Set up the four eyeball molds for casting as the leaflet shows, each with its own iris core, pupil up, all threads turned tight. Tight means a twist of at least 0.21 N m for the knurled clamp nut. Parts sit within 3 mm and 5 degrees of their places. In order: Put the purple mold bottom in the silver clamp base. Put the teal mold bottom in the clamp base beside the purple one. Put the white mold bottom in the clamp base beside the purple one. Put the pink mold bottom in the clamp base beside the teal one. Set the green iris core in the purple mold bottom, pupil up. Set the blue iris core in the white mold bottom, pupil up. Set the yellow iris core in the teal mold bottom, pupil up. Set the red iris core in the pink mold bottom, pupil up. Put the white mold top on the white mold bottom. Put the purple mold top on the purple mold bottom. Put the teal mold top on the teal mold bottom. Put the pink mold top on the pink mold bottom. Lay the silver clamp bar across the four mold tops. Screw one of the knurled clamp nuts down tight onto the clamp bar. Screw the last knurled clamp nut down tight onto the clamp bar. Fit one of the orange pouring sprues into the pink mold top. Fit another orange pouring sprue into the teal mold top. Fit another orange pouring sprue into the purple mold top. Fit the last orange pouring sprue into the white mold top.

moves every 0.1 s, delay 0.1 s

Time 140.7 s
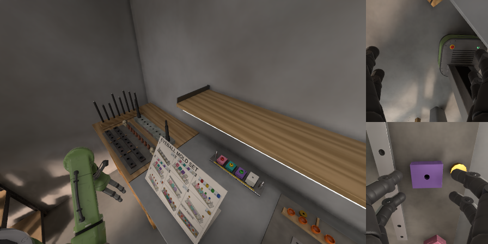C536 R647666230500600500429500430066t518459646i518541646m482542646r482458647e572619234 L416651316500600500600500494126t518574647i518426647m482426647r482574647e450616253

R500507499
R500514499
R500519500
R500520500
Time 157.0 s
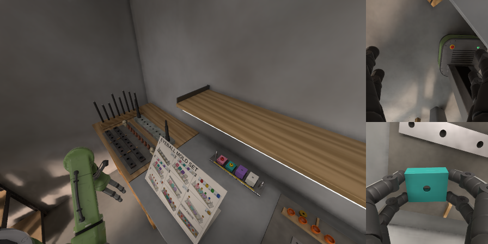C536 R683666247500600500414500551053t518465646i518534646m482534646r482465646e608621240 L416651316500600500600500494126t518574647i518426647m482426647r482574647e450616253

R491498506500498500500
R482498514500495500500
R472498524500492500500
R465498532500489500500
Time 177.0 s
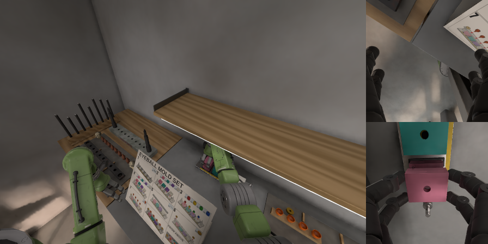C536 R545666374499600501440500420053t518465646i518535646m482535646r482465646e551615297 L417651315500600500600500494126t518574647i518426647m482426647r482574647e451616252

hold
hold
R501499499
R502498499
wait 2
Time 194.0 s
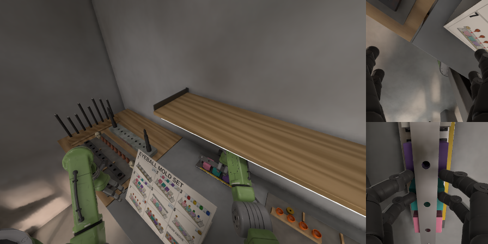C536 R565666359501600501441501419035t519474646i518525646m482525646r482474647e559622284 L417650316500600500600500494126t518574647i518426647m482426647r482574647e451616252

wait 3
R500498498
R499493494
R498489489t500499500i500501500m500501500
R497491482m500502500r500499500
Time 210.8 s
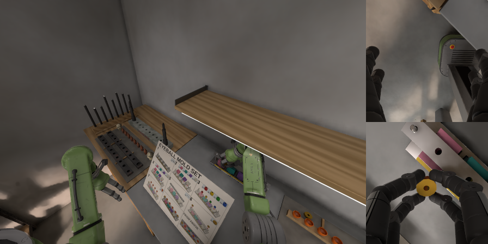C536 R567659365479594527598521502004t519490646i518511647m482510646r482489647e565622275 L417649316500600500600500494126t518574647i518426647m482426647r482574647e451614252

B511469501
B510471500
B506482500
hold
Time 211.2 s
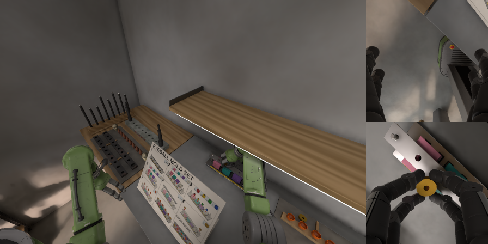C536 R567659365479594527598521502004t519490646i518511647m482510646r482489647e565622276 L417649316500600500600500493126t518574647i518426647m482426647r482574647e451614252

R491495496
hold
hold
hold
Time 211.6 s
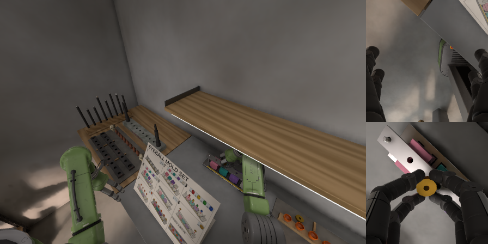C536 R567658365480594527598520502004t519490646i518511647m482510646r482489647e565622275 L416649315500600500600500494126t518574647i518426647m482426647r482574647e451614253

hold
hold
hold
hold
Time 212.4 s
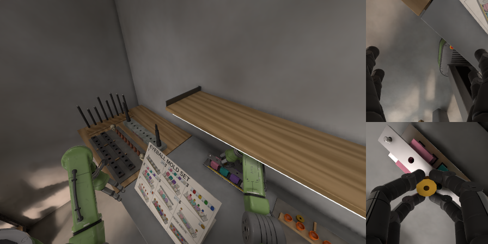C536 R566659367479594527598521502004t519490646i518511647m482510646r482489647e564622278 L417649316500600500600500494126t518574647i518426647m482426647r482574647e451614253

R473499526499500499500
R470498528
R471497525
R477497519
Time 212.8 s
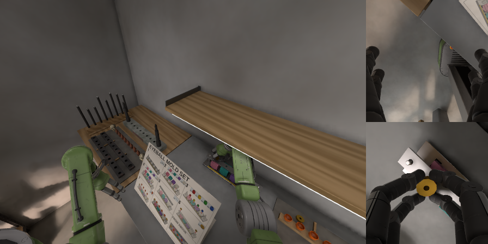C536 R556659376480595526598520502004t519490646i518511647m482510646r482489647e561618285 L416649316500600500600500494126t518574647i518426647m482426647r482574647e450614252

R484498513
R493499506
hold
hold
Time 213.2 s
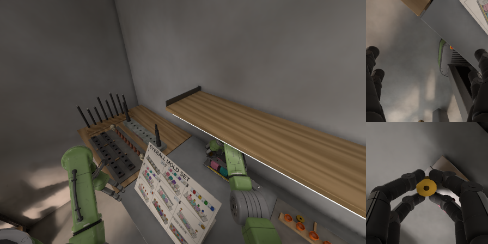C536 R549658382480595526598520502004t519490646i518511647m482510646r482489647e558615290 L417649315500600500600500494126t518574647i518426647m482426647r482574647e451614252

hold
R500499499
hold
R500499499499500499500
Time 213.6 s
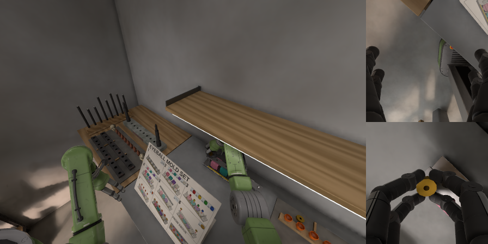C536 R549658382480594526598520502004t519490646i518511647m482510646r482489647e558616290 L417649315500600500600500494126t518574647i518426647m482426647r482574647e451614252

R500500499498500498500
R500501499497500498500
R501501500497500498500
R501501500497500498500
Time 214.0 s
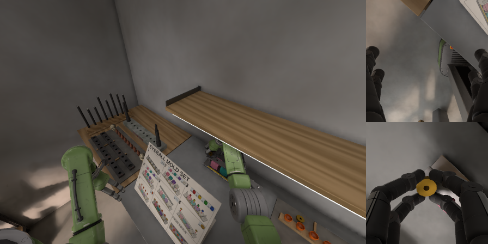C536 R549659382483596523598518501004t519490646i518511647m482510646r482489647e557614291 L417649316500600500600500494126t518574647i518426647m482426647r482574647e451614252

R501501500497500498500
R500502500496500497500
R500502500496500496500
R499502500496500496500
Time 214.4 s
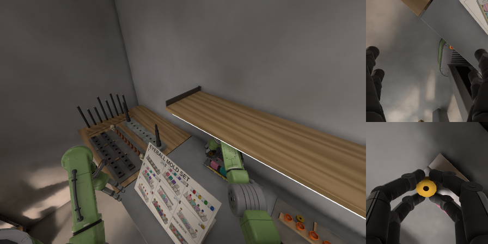C536 R549660383487598517599513501005t519490646i518511647m482510646r482489647e556611295 L417649316500600500600500494126t518574647i518426647m482426647r482574647e451614252

R499501500495500496500m500501500
R499500500495500496500
R499501500495500496500
R499501500494500496500m500499500
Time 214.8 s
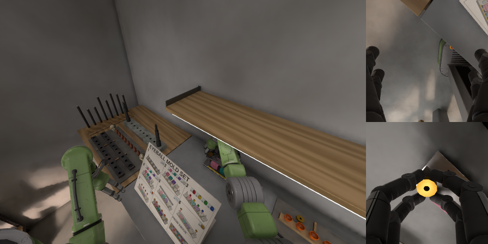C536 R549661383492599511600508500005t519490647i518511647m482511647r482490647e555608298 L417649315500600500600500494126t518574647i518426647m482426647r482574647e451614252

R499501500494500496500
R499500500494500496500
R499500500495500496500
R500500499496500497500
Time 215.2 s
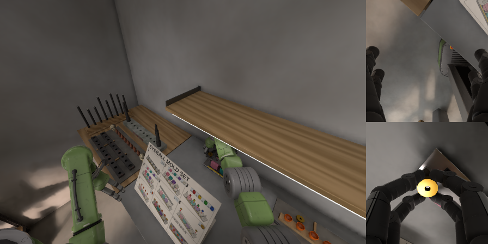C536 R548661383498600502600502500005t519490647i518512647m482512647r482490647e553602304 L417649315500600500600500494126t518574647i518426647m482426647r482574647e451614252

R500500499
hold
Ri500499499
hold
R500500499501507500500
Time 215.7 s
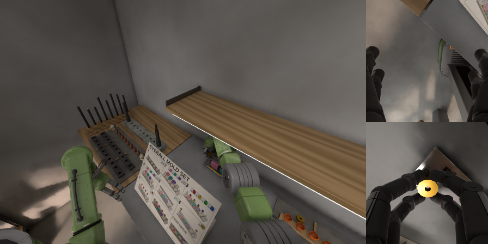C536 R548661383500600500600500500005t518490647i518511647m482512647r482490647e552599306 L417649315500600500600500494126t518574647i518426647m482426647r482574647e451614252

R500500499500520500500
R500499498500534500500
R500499499500545500500
R500500499500551500500
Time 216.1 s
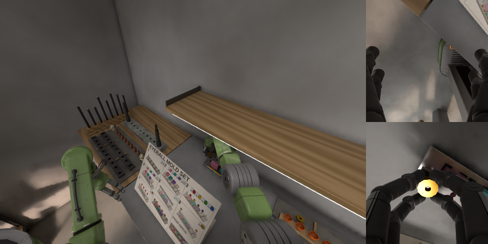C536 R548661383500600500594500466005t518490647i518511647m482512647r482490646e552601306 L417649315500600500600500494126t518574647i518426647m482426647r482574647e451614252

R500499498500554500500
R500499498500555500500
R500500498500554500500
R500499498500554500500
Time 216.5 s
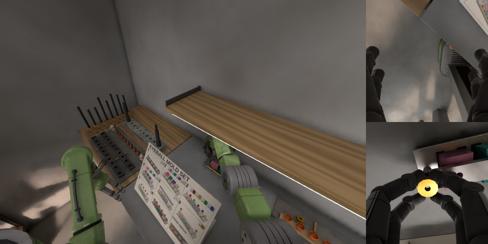C536 R548661383500600500552500414005t518490647i518511647m482512647r482490647e552603306 L416649315500600500600500494126t518574647i518426647m482426647r482574647e451614252

R500499498500554499500
R499499498500554500500
R499499498500554500500
R500499498500554500500
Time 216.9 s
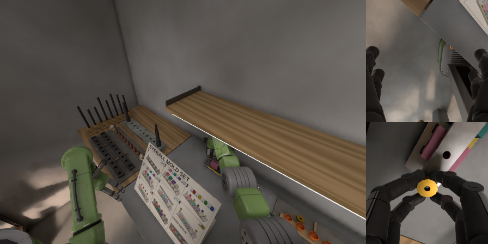C536 R548661383500600500477500403005t518490647i518511646m482511647r482490647e552605306 L416649315500600500600500494126t518574647i518426647m482426647r482574647e451614252

R499499499500554500500
R499499499500554500500
R499499498500554500500
R500499498500554500500
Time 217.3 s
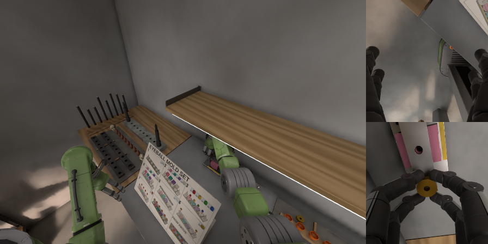C536 R548661383500600500415500447006t519489647i518511646m482511647r482490647e552607306 L416649315500600500600500494126t518574647i518426647m482426647r482574647e451614252

R500499499500554500500
R500499499501554500500
R500499498501554500500
R500499498500554500500
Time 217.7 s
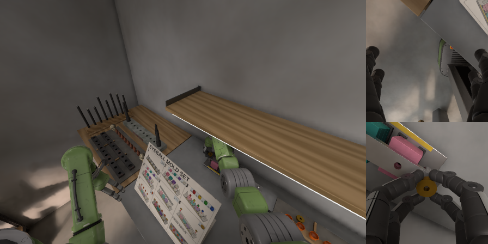C536 R548662383500600500402500522006t519489647i518511646m482511647r482489647e552608306 L417649315500600500600500494126t518574647i518426647m482426647r482574647e451614252

R500499499500555500500
R499499499500555500500
R499499498501554500500
R500499498501554500500
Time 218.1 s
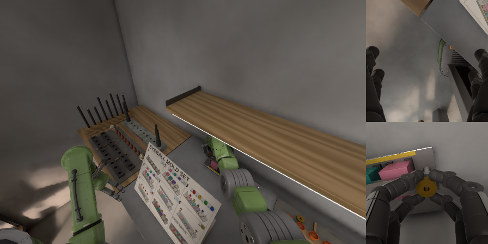C536 R548662383501600500447501585006t518489647i518511646m482511647r482489647e552609306 L417649315500600500600500494126t518574647i518426647m482426647r482574647e451614252

R500499499500553501500
R500499499500549501500
R499499498500541500500
R499499498501528500500t500501500m500499500r500501500
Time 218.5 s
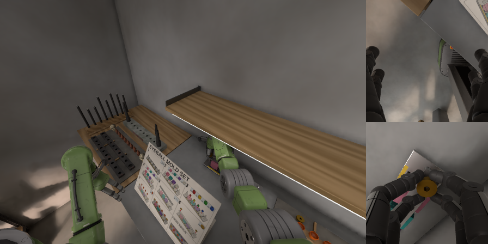C536 R548662383500600500518500598006t518489647i518511646m482511647r482489647e552609306 L416649315500600500600500494126t518574647i518426647m482426647r482574647e451614252

R500499499501511500500t500499500m500499500r500499500
R500499499500501500500i500501500m500501500
Rt500498500i500502500m500502500r500498500
Rt500497500i500503500m500503500r500497500
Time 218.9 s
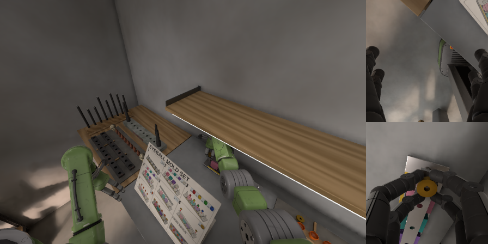C536 R548662383500600500541500591007t519488647i518511646m482512647r482489647e552609307 L416649315500600500600500494126t518574647i518426647m482426647r482574647e451614252

Rt500497500i500504500m500504500r500496500
Rt500494500i500506500m500506500r500492500
Rt500496500i500504500m500504500r500492500
hold
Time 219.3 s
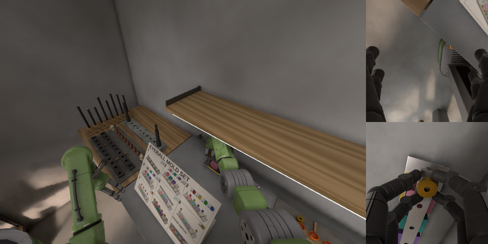C536 R548662383500600500541500591014t518485647i518515646m482516647r482485647e552609306 L417649315500600500600500494126t518574647i518426647m482426647r482574647e451614252

Rr500499500
R501499498500496500500m500500499
R501499498500488500500r500502500
R501499498500480500500
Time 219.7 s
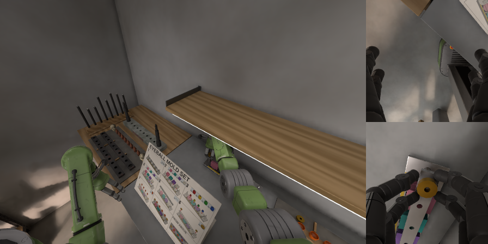C536 R548662383500600500539500592019t518482647i518518646m482518647r482481647e552609306 L417649315500600500600500494126t518574647i518426647m482426647r482574647e451614252

R501499498500473500500
R501499498500464500500
R501499499500454500500
R500499499500448500500
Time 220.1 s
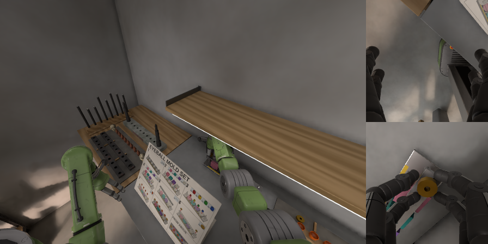C536 R549661383500600500493500600019t518482647i518518646m482518646r482482647e552609306 L417649315500600500600500494126t518574647i518426647m482426647r482574647e451614252

R500499499500446500500
R500499498500445500500
R501499498500446500500
R501499498500446500500
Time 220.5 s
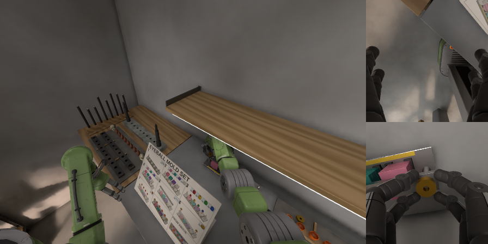C536 R548661383500600500425500566019t518482647i518518646m482518646r482482647e552609306 L417649315500600500600500494126t518574647i518426647m482426647r482574647e451614252

R501499499500446500500
R500500498499445500500
R500499499500445500500
R500499499500446500500
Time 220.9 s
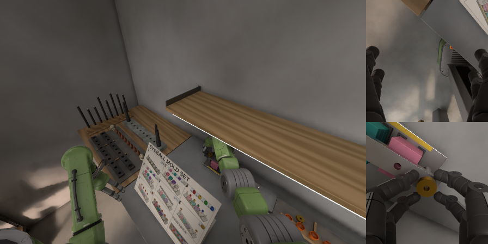C536 R548661383500600500400500493019t518482647i518518646m482518646r482482647e552607306 L417649315500600500600500494126t518574647i518426647m482426647r482574647e451614252

R501499498500446500500
R501499498500445500500
R501499498500445500500
R500499499500446500500
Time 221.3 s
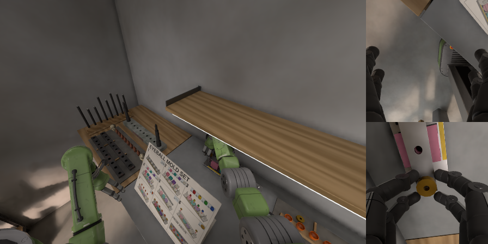C536 R549661383500600500434500425019t518482647i518518646m482518646r482482647e552606306 L417649315500600500600500494126t518574647i518426647m482426647r482574647e451614252

R500499499500446500500
R500499498500446500500
R501499498500446500500
R501499499500446500500
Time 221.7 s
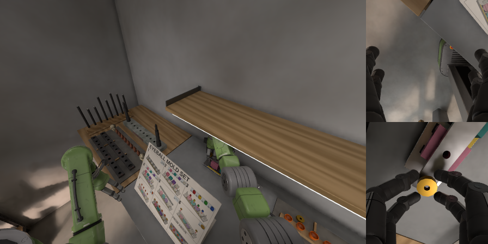C536 R548661383500600500497500400019t518482647i518518646m482518646r482482647e552604306 L417649315500600500600500494126t518574647i518426647m482426647r482574647e451614252

R501499499500445500500
R500499498500445500500
R500499498500446501500
R500499498500446501500
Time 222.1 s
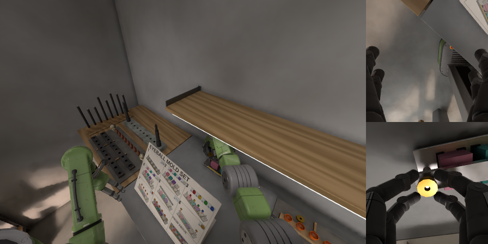C536 R548661383501600500575499434019t518482647i518518646m482518646r482482647e552601306 L417649315500600500600500494126t518574647i518426647m482426647r482574647e451614252

R501499499501445500500
R501499499500450500500t500506499i500495500m500496500r500505500
R501499499500458500500
R500499499500473500500t500506500m500496500r500505500
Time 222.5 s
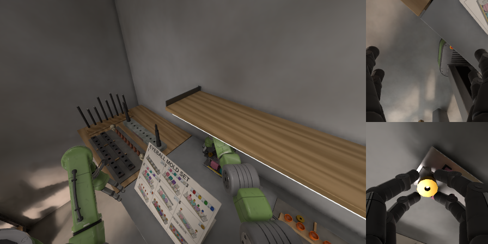C536 R549661383500600500600500502015t518485647i518516647m482516646r482484647e552598306 L417649315500600500600500494126t518574647i518426647m482426647r482574647e451614252

R500500498500488500500t500503500i500496500m500496500r500505500
Rt500499500i500499500m500499500r500501500
Rt500505498i500492497m500493497r500508497
R501499498500509500500t500509496i500486494m500487495r500513494
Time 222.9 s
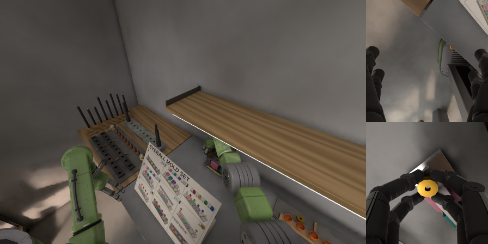C536 R548661383500600500598500520008t518488646i518512647m482513646r482488647e552598306 L417649315500600500600500494126t518574647i518426647m482426647r482574647e451614252

R501499499500522500500t500513494i500481491m500482492r500518491
R501498499501536500500t500511495i500483492r500515493
R500498498501548500500t500509496i500486494m500487494r500513494
R500498498501555500500i500488495m500488495r500512495
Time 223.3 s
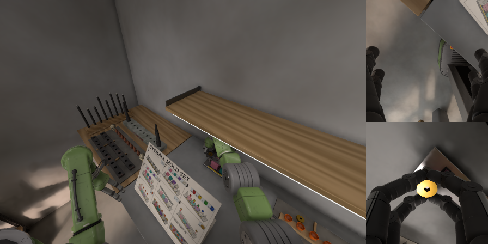C536 R549662383500600500598500482000t519492645i518508645m482508645r482493645e552600305 L417649315500600500600500494126t518574647i518426647m482426647r482574647e451614252

R500498499500557500500t499507497m500489495r500511495
R500498499500557500500t499506498i500490495m500490496r500510496
R500498499500557500500t499505498i500491496m500492497r500509496
R500498498500558500500t499505498i500492496r500508497
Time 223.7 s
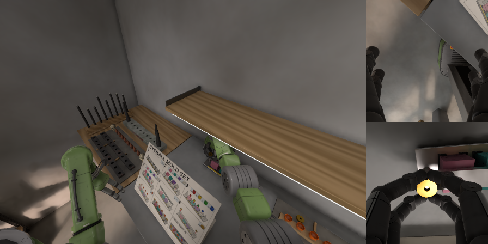C536 R549662383500600500563500422000t519493645i518508645m482509645r482492645e552602306 L416649315500600500600500494126t518574647i518426647m482426647r482574647e451614252

R500498498500558500500t499504498i500493497m500494497r500507497
R500498499500558500500t499503499i500495498m500495498r500505498
R500498499500557500500t499502499m500496498r500505498
R500498498501558500500i500496498r500504498
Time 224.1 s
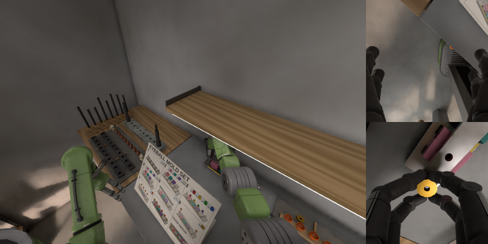C536 R549662383500600500485500401000t519492645i518508645m482509645r482492645e552605306 L417649315500600500600500494126t518574647i518426647m482426647r482574647e451614252

R500498498500557500500m500496499
R500499499500558500500i500496498
R500498499500558500500
R500498498500557500500
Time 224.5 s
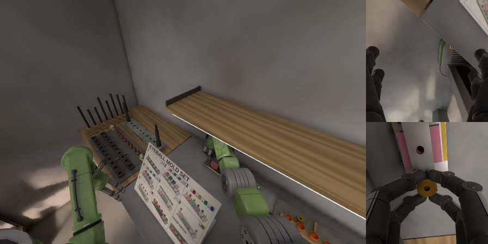C536 R549662383500600500411500454001t519491646i518509646m482510646r482492645e552607306 L417649315500600500600500494126t518574647i518426647m482426647r482574647e451614252

R500498499500557500500t500504499i500494498m500495498r500505498
R500498499500557500500
R500498498500558500500
R500498498500558500500t499503498i500496498m500496498
